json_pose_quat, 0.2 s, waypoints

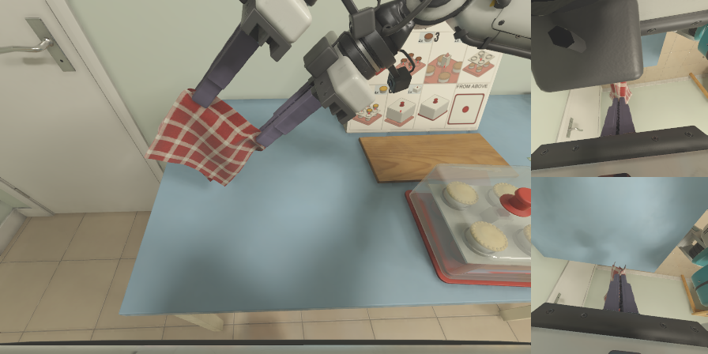R 434 -1 1040, -2 67 -74, -100 -3 0, 3. L 433 86 1119, -2 67 -74, -100 -3 0, 2. Base. Head 0 52. Camera 145 0 1297, 62 0 -79, 0 -100 0
{"right": {"position": [0.434, -0.001, 1.040], "rotation": [0.250, -0.669, 0.651, 0.256], "gripper": 0.003}, "left": {"position": [0.433, 0.086, 1.119], "rotation": [0.250, -0.669, 0.651, 0.257], "gripper": 0.002}, "base": [0.000, 0.000, 0.000], "head": [-0.001, 0.908]}

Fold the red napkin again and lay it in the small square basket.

{"right": {"position": [0.434, -0.001, 1.041], "gripper": 0.026}, "left": {"gripper": 0.000}, "head": [-0.003, 0.908]}
